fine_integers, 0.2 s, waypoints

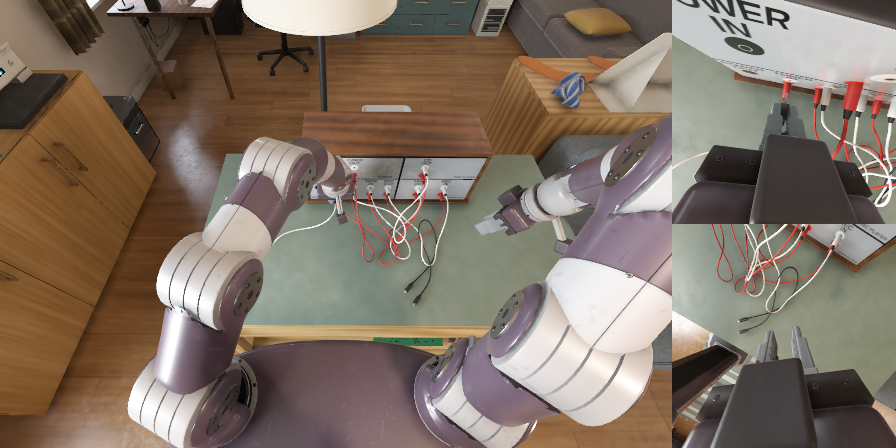R 416 -340 228, 28 25 -93, 64 -77 -1, 24. L 609 1 83, 42 1 -91, 0 -100 -1, 11. Base. Head 0 55. Camera 41 -2 788, 56 0 -83, 0 -100 0
41630,-34000,22844,-27809,-10030,-5389,2363,60856,51,8280,-30643,-14,-6667,1064,0,0,0,-11,9608

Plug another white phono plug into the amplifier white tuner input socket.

41635,-33978,22847,-27816,-10035,-5387,2363,61622,0,8318,-30633,-27,-6677,0,-2,-4,-2,-2,9610
